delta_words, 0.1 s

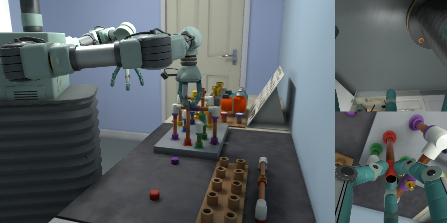R 77 252 1075, 1 100 2, 36 -3 93, 8, tips 0 -13 145, 10 6 145, -10 5 145. L -189 224 1374, 0 100 0, 15 0 -99, 142, tips 0 82 147, 71 -41 147, -71 -41 147. Base. Camera 441, 0 25 97, 100 0 0

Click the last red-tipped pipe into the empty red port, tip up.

R up 2 tipaway 0 open 17t500525484i468482473m531482473 L right 1 B500500500
